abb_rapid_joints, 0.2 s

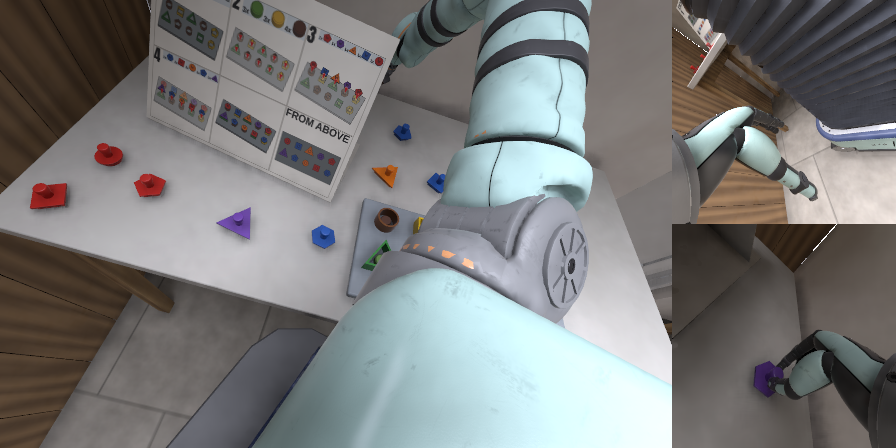R joints -43 128 -12 75 37 33 74, 432 -653 794, 0 0 -100, 100 -6 0, 5, tips 13 26 104, 13 51 105, 5 37 59. L joints -59 39 5 123 103 -42 -85, 68 330 607, 0 0 -100, -62 79 0, 81, tips 13 10 103, 18 -89 104, 3 -90 105. Torso joints 144. Base. Head -55 52. Camera 163 -62 1236, 14 -50 -85, -79 -57 21
T_ROB_R: MoveAbsJ [-42.7,127.8,-12.1,75.4,37.4,33.3,74.2], vmax, fine, tool0;
T_ROB_R: g_MoveTo 4.9;
T_ROB_R: Set_thumb [12.7,26.3,103.8];
T_ROB_R: Set_index [13.3,50.8,104.9];
T_ROB_R: Set_middle [5.0,36.9,59.0];
T_ROB_L: MoveAbsJ [-59.0,38.7,5.0,122.6,102.6,-41.7,-84.7], vmax, fine, tool0;
T_ROB_L: g_MoveTo 80.6;
T_ROB_L: Set_thumb [12.7,10.3,103.3];
T_ROB_L: Set_index [17.8,-89.0,104.3];
T_ROB_L: Set_middle [3.4,-89.5,105.2];
Set_torso [144.1];
Set_base [0.0,0.0,0.0];
Set_head [-54.9,52.1];

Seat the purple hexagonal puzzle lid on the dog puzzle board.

T_ROB_R: MoveAbsJ [-42.9,128.0,-12.1,75.1,37.0,34.0,74.1], vmax, fine, tool0;
T_ROB_R: g_MoveTo 0.0;
T_ROB_R: Set_thumb [14.5,39.3,100.0];
T_ROB_R: Set_index [15.1,39.0,101.1];
T_ROB_R: Set_middle [5.0,36.9,56.6];
T_ROB_L: MoveAbsJ [-58.9,38.7,5.0,122.6,102.5,-41.6,-84.6], vmax, fine, tool0;
